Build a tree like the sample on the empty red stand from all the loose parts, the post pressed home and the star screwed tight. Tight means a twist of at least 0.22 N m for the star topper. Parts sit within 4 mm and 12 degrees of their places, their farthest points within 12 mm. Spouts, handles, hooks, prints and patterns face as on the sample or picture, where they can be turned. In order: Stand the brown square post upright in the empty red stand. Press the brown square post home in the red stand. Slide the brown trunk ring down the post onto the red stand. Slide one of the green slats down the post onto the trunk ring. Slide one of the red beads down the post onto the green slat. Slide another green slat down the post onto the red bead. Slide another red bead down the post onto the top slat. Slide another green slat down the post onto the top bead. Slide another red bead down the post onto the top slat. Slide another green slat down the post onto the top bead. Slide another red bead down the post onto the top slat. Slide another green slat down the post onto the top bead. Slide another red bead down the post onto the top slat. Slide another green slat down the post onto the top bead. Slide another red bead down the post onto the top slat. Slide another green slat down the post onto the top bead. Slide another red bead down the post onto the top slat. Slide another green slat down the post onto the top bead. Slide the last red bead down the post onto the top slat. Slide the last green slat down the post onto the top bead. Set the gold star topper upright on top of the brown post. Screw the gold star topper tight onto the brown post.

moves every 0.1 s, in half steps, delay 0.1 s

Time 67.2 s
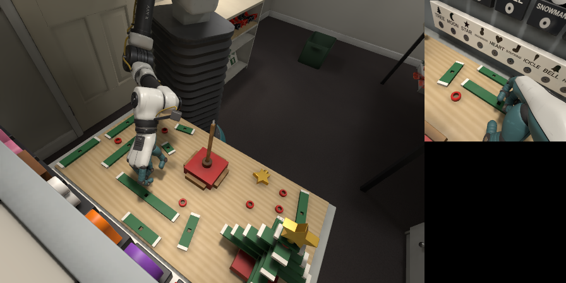C550 R468645329532593484455500411024t516520607i516574607m506544574r490540566l479539559e439612435

R456518474500522500500
R478512486500514500500
R491506495
hold
hold
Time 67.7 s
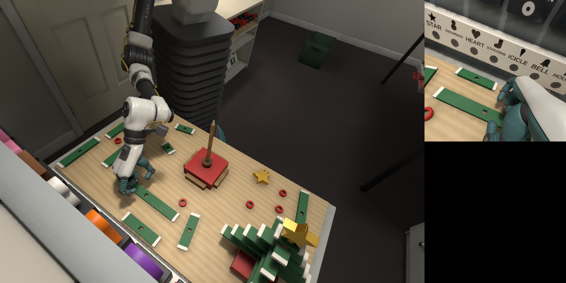C550 R462649324530594481445500416024t516520607i516574607m506544574r490540566l479539559e440611433

hold
hold
R508510496
R513524488
R516538486
R513540488
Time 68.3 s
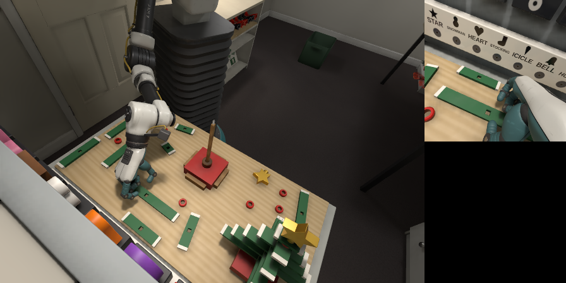C550 R464653322530594481445500416024t516520607i516574607m506544574r490540566l479539559e444610431

R508536495
R503524499
R499512504
hold
hold
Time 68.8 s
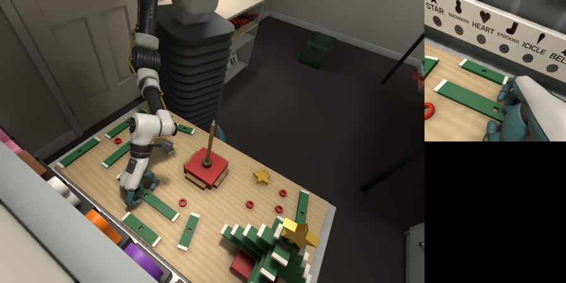C550 R465660321530594481445500416024t516520607i516574607m506544574r490540566l479539559e448610431

hold
Rt501505500i501495501
hold
Ri501495500
Rt500502500i500495500
Rt500502500i500495500
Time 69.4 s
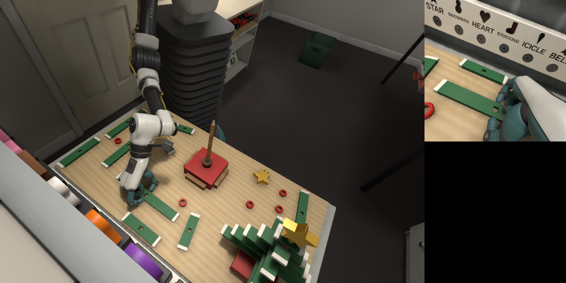C550 R465660321530594481445500416015t517525607i517567608m506544574r490540566l479539559e448610431

Rt500502500i500495500
Rt500500499i501498499
Rt500505498i501494497m500500498r500500498l500501498
Rt501510496i502491495m500500497r500500497l501500497
Rt501511496i502490495m500500497r500500497l501500497
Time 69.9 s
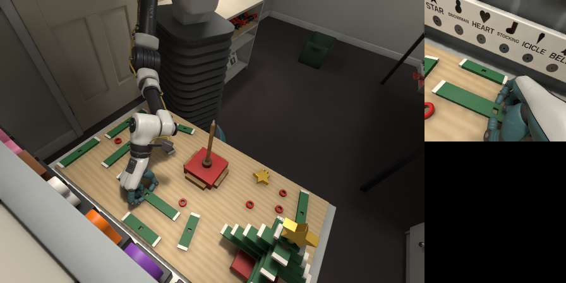C550 R465660321530594481445500416013t517526606i518565608m506544572r490540564l479539558e448610431

Rt501512495i502487494m500500497r500500497l501500497
R499494502m500500497r500500497
R499492502m500500497r500500497l500500498
R501480503m500500497r500500497l500500498
R503464503
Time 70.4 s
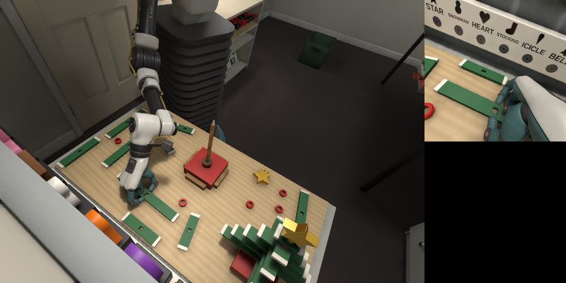C550 R465659321530594481445500416013t518527607i517565608m506544567r491540560l479539554e447610431

R512440509498502499500m500500497r500501497l500501498
R522420514498504499500
R536408524497504501500
R547406530498504499500m500501498r499501499l500501499
R553408536498506499500
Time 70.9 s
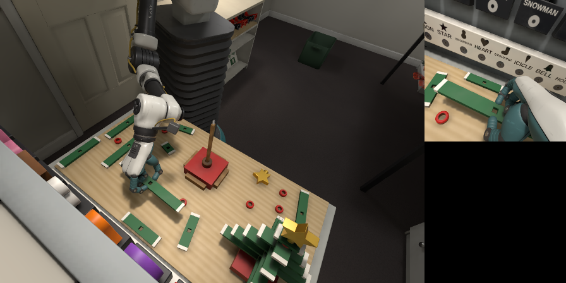C550 R471640325529593479443499418013t518527607i517565608m506544564r490541557l479540552e447611432

R554410539499506497500
R553410540499504497500r500502499l500501500
R553410542499504497500
R551412546499504497500
R551412546497502497500
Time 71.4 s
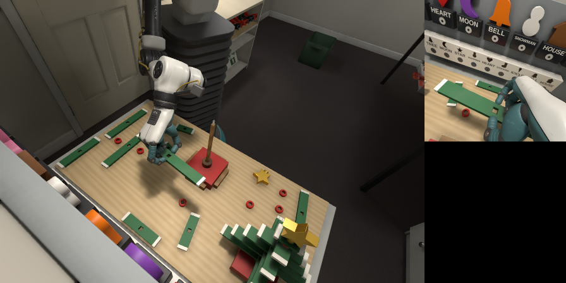C550 R484618335530592476439499421013t518527607i517565608m506545563r490543556l478542551e458612433

R551412546498502495500
R551412546
R554412545
R558418540500498500500
R568438529503492503500
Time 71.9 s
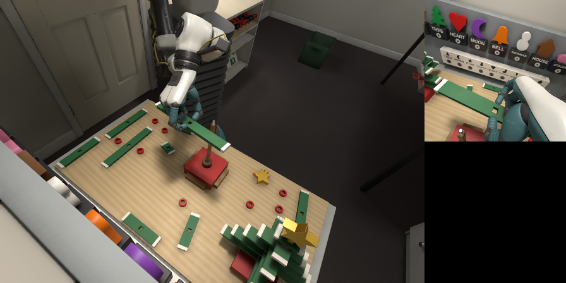C550 R498597346532591474438499421013t518527607i517565608m506545563r490543556l478542551e476608433

R578464520504488506500
R567492514506488506500
R547510512506490506500
R522512510
hold
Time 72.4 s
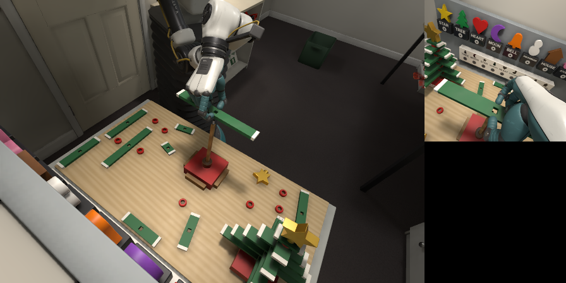C550 R511595349529594481445500416013t518527607i517565608m506545563r490543556l478542551e489604435

hold
hold
R501496503
R498502499501498498500
R495512492504496495500
R491518490506496496500
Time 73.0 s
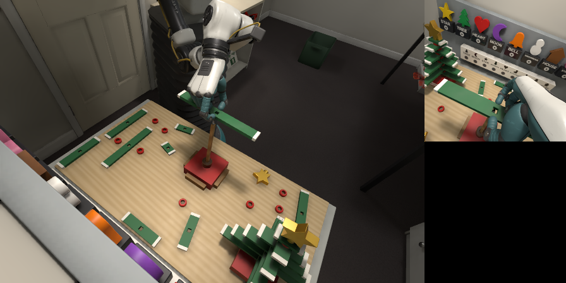C550 R511596349530594482446501416013t518527607i517565608m506545563r490543556l478542551e488604434

R495522496
R499522502
R503522503
R501526503
R501538504
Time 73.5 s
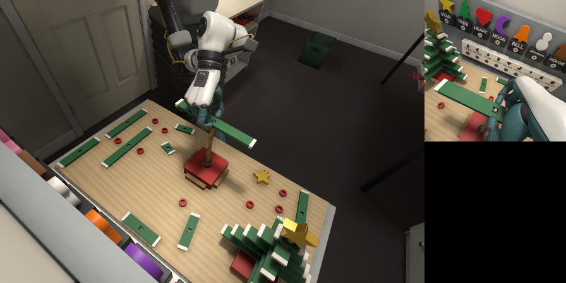C550 R510602348532593484447504415013t518527607i517565608m506545563r490543556l478542551e484606435

R501560503
R501584503
R501604503
R501610504
R501610503
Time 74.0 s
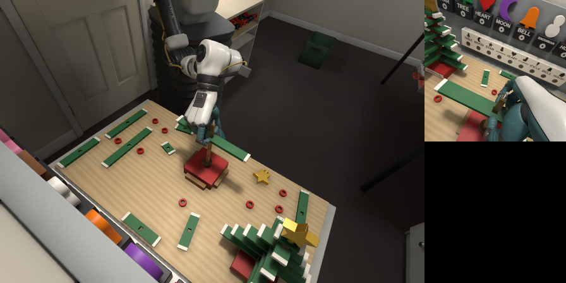C550 R510622348532594485447504415013t518527607i517565608m506545563r490543556l478542551e479614443

R501610503
R499592502
R499556502
R501522503
hold
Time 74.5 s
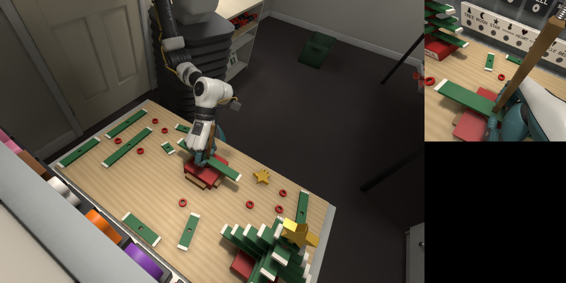C550 R510645347532594484447504415013t518527607i517565608m506545563r490543556l478542551e475617448

hold
R501496503500498500500t499509496i502490496
Rt500503499i501496499
Rt500499500i500501500
Rt500496500i499503500
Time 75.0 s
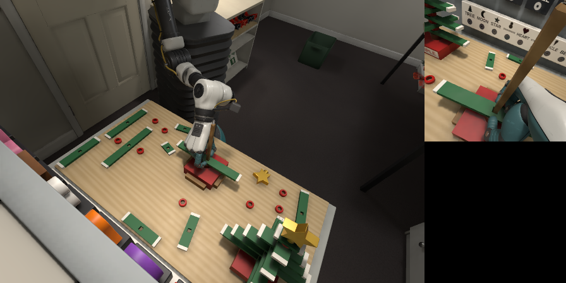C550 R510645348532593485448504415014t518527607i518566608m506545563r490543556l478542551e475617448

Rt500494501i499505499
Rt499494499i499507499m500499505r500498504l501498502
R499496502t499498499i499505499m500499506r500499503l500499502
Ri500502500m500500506r500498506l500498505
Rm500500506r500500504l500500504
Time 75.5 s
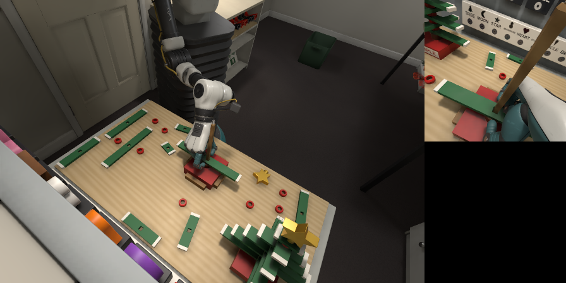C550 R510645347532593485448504415023t516521606i517573607m506544569r490541560l478540554e475617448

R499496504m500500505r500500504l500500502
R496492505r500500502l500500502
R488482510m500500502r500500502
R476472519r500500502
R461464524l501500501
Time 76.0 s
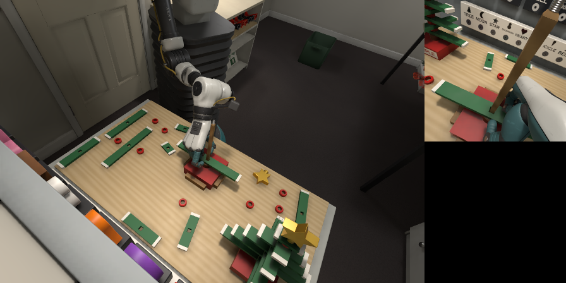C550 R508642349532593485448504415022t517521606i517573608m506544574r490541565l478540558e473618449

R447460528497502501500r500499501l501500501
R427470531496502499500r500499501
R412484532496502499500l500499501
R404496531496502499500
R402504531
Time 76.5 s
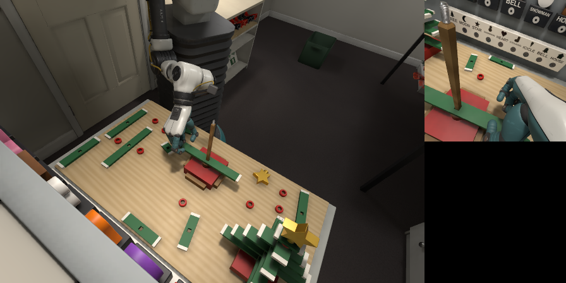C550 R489637356533593481446502416022t517521606i517573608m506544574r490540566l478539559e454623454

R402510531497502501500
R402514531497502501500
R402516531497502501500
R404518531
R409520529499500502500
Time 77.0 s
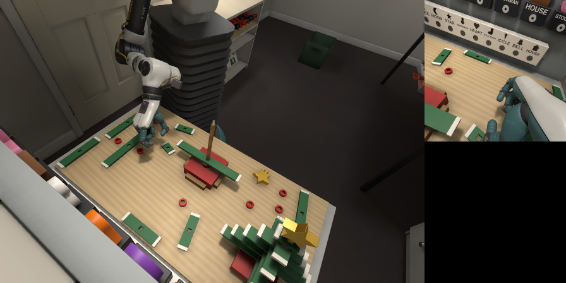C550 R463642363532592479445500416022t517521606i517573608m506544574r490540566l478539559e417616460

R415524525
R436524517502500501500
R455520512
R479512505
hold
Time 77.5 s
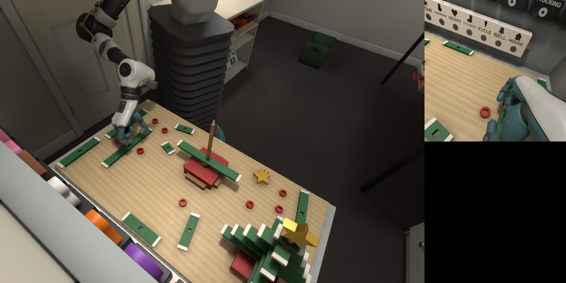C550 R448647367531593479445500416022t517521606i517573608m506544574r490540566l478539559e395599461

hold
hold
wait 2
R503498499
hold
R503498499
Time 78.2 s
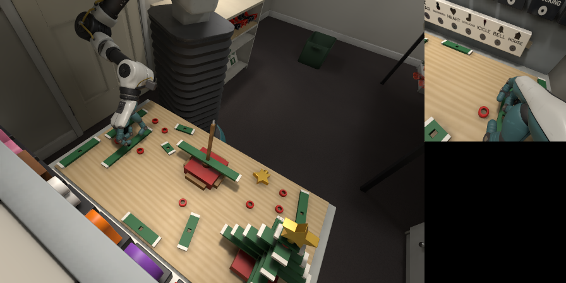C550 R448648367531593479445500416022t517521606i517573608m506544574r490540566l478539559e395600461

hold
hold
R510512491
R515528482
R518542479
R517544483
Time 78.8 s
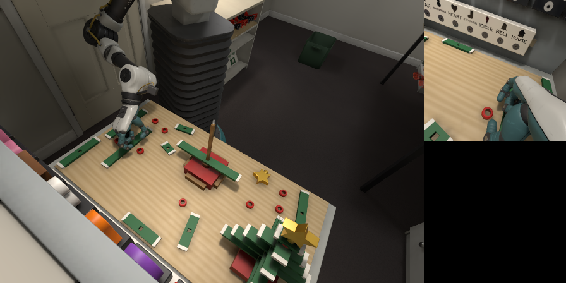C550 R450653364531593480445500416022t517521606i517573608m506544574r490540566l478539559e403607462

R512540490
R505528498
R502514501
hold
hold
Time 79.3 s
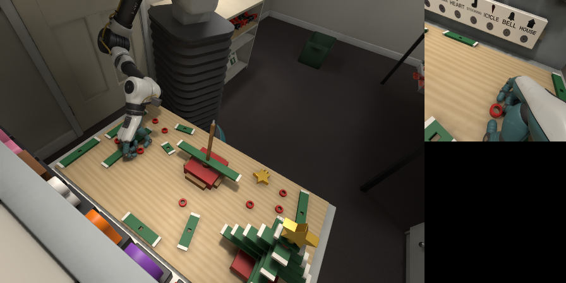C550 R451660362531593480445500416022t517521606i517573608m506544574r490540566l478539559e410613464

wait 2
Rt501505500i501495500
hold
Ri500495500
R500496500t500502500i500495500
Ri500495500
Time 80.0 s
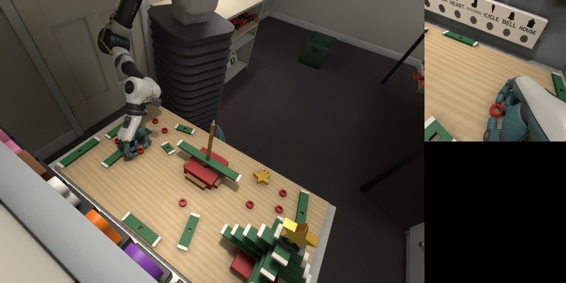C550 R451660362531593480445500416014t517526606i517566608m506544574r490540566l478539559e410612464

Rt500502500i501495500
Rt500503500i500495500
Rt500501500i500499500
Rt500502499i500497498m500500499r500500499
Rt500505498i501495497m500500497r500500497l501501498
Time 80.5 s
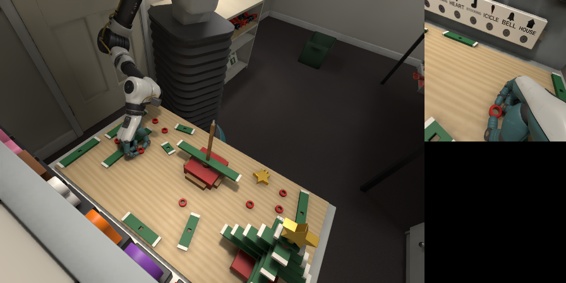C550 R451659362531593480445500416011t517527607i518563608m506544574r490540566l478539559e409612464

Rt500507497i501493496
Rm500500497r500500497l501501497
R502494501t501507497i502491496m500500497r500500497
R502480501m500500497r500500497l500500498
R504464499500498500500t500507497m500500497r500500497l500500498
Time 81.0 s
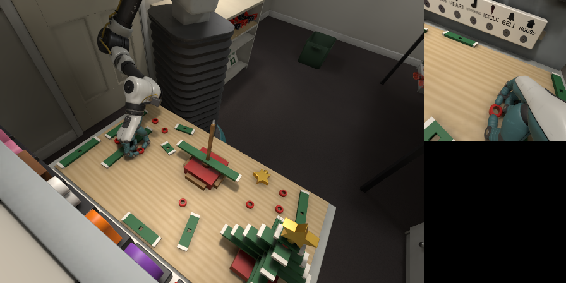C550 R451658362531593480445500416009t518529607i518563608m507544569r490540561l479540556e409612463

R521442495499492502500
R539424486501484503500m500500497r500501497l500501498
R561416479501476503500
R573416475501472503500i501490496m500500497l500501498
R579418475499470502500r499501498l500501498
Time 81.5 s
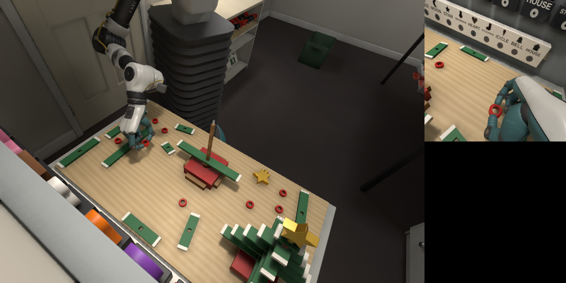C550 R462641359532593485458500409009t518529607i518563608m507544565r490541558l478541553e410610455

R579418475500470500500
R580418478500468500500m500501499r500501499
R580418478501468498500
R580418478501468498500
R578420479500470500500
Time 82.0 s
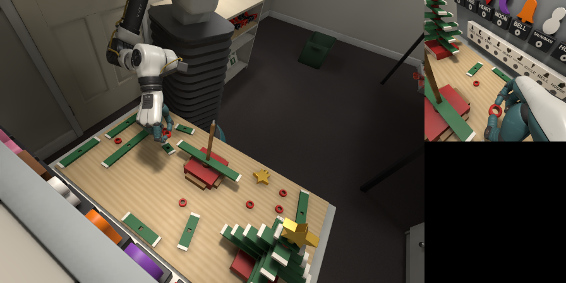C550 R482621353536593495485500401010t518529607i518563609m507545563r490542556l478542551e428612441

R579418482500470500500
R578416484501468498500
R576416483499468497500
R571420485499470497500
R557436491500476500500
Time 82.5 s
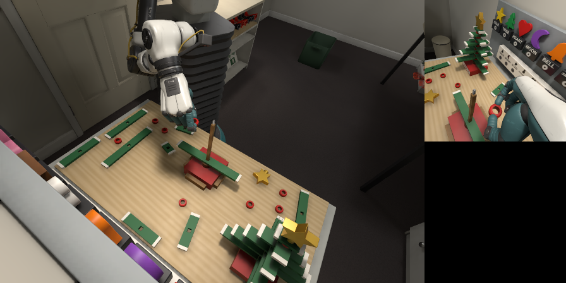C550 R501601349537593504512500401010t518529607i518563609m507545563r490542556l478542551e451607426

R540454495500482500500
R522474499
hold
hold
hold
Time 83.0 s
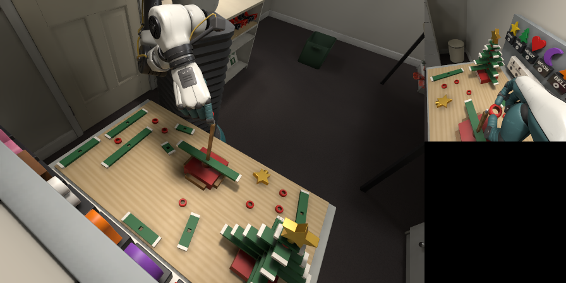C550 R507595348536593508520500402010t518529607i518563609m507545563r490542556l478542551e457604423

hold
hold
R501496504
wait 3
R516504502
R529512502t498507497i502490495r499501500
R526520503
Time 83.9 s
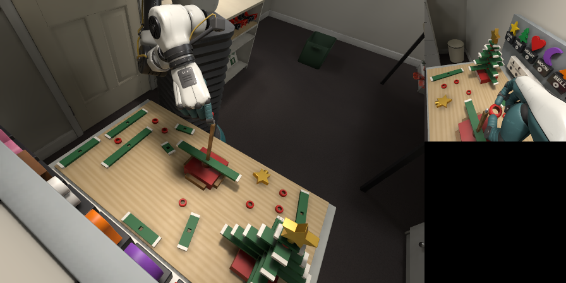C550 R508596348536593508520500402010t518529607i518563609m507545563r490542556l478542551e460604424

R512520502
R501524503
R497524503
R499532504
R501546503
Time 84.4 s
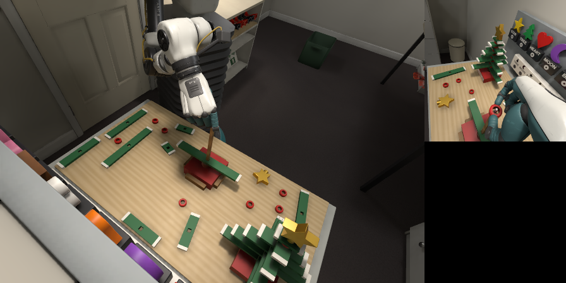C550 R510602348536593507520500402010t517529607i518563609m507545563r490543556l478542551e460607427

R503570503
R501592504
R499602504
R499604502
R501604504
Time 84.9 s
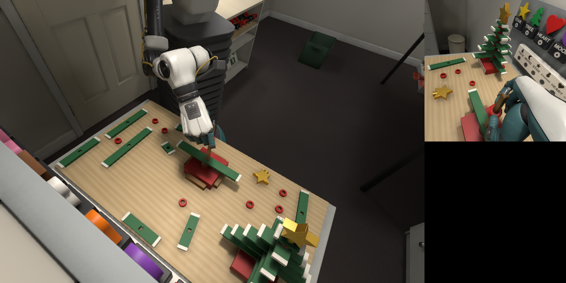C550 R511624348536593508520500402010t516529607i518563609m507545563r490543556l478542551e457614436

R501598504
R501570504
R501538504
R501512504
hold
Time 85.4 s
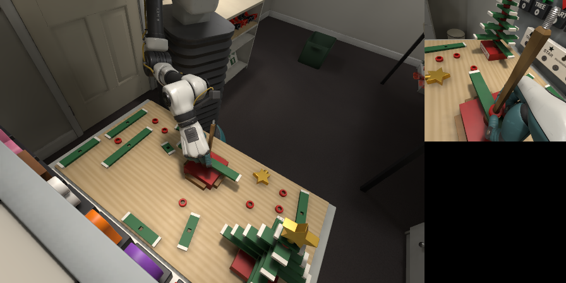C550 R511642348536593507520500402010t516529607i518563609m507545563r490543556l478542551e457617441

hold
Rt501505497i501492496
Rt500502499i500497499
Rt500499500i500501500
Rt499496501i500503500
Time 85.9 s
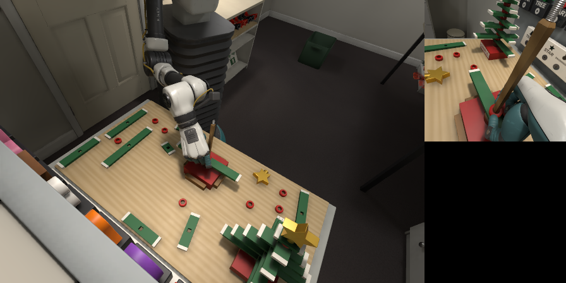C550 R511642348536593507520500402010t517529607i517564609m507545563r490543556l478542551e456617441

Rt499494501i500505500
Rt498484503i498517500m500499505r500499502l501498502
Rt498483510i497524513m500498507r500498506l501497503
Rt499482515i498520516m500499507r500499504l501498506
Rt503489512m500500506
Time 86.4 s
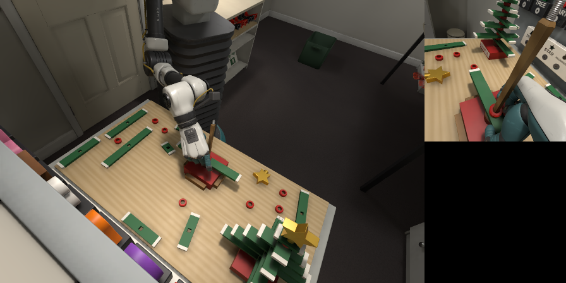C550 R511642348536593507520500402043t514508618i514590622m507543570r490541561l479539555e457617441

Rt501494506r500500502l500500503
Rl500500502
Rt500499501m500500501r500500502l500500502
Rt499500500r500500502
R499496502t499500500r500500502
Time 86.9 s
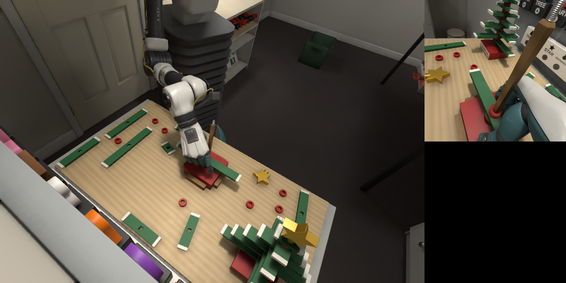C550 R511642348536593507520500402050t516502625i515592625m507543574r490541564l478539559e457617441

R496492501r500500502
R482482498
R463470495500498500500r500499501
R443464492500492500500
R430462494502484501500
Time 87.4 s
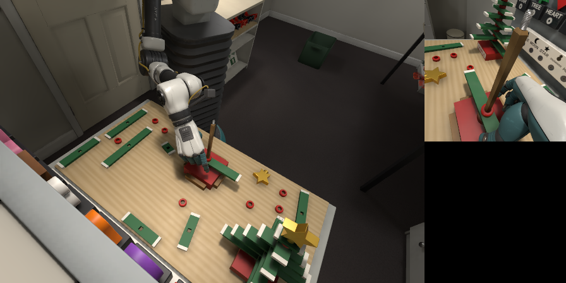C550 R504638347536593508522500402050t515503625i515592625m507543574r490540566l478539559e449615438

R418474498503472503500
R407486505503464503500
R399500510503460503500
R394506517503460503500
R392514523504460501500
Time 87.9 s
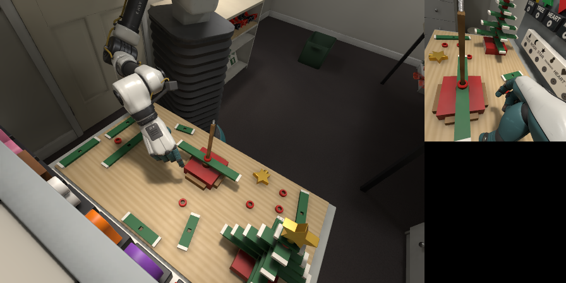C550 R479636348529594520550503413050t515503625i515592625m507543574r490540566l478539559e420602432

R392516529502462501500
R392520533502462501500
R395520539501464498500
R400522543499464497500
R409524546497466497500
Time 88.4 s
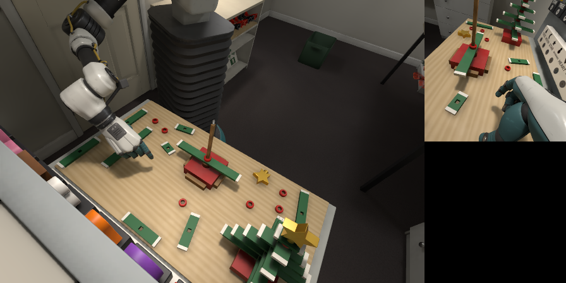C550 R451642356521593529575504434050t515503625i515592625m507543574r490540566l478539559e398583432

R431524543495472496500
R456520535495480496500
R480512520499488497500
hold
R503498503
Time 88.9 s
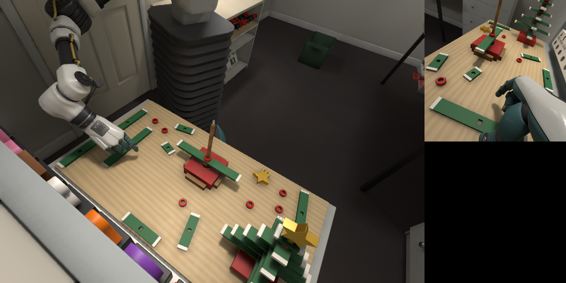C550 R441647363519594530585500447050t515503625i515592625m507543574r490540566l478539559e394578434

hold
hold
R509510510
R518524515
R518532515
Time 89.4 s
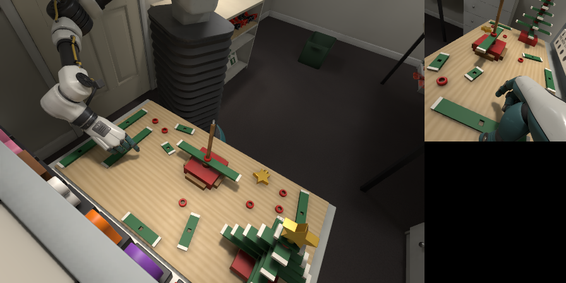C550 R442650364519594530584500446050t515503625i515592625m507543574r490540566l478539559e394580435

R514530509
R512522502
R514514497
R519504490
R522498487
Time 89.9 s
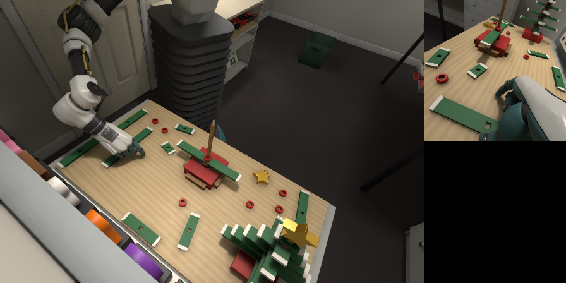C550 R446655364519593530585500447050t515502625i515592625m507543574r490540566l478539559e399587435

R524496487
R523496489
R515496495
R507496498
hold
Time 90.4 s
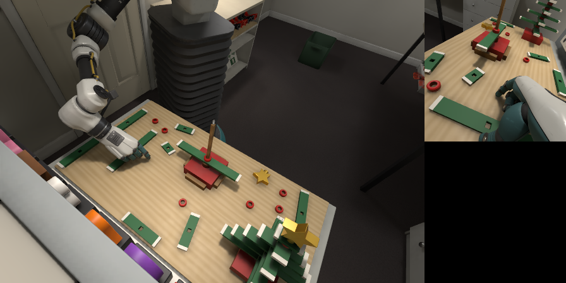C550 R450655361519594530585500447050t515502625i515592625m507543574r490540566l478539559e403591434

hold
R495498507t501504497i500491491
R490500511t501509491i501487483
R487502512t501512483i501489484
R490502509t500509486i501493492
R493504508t500506491i501497498
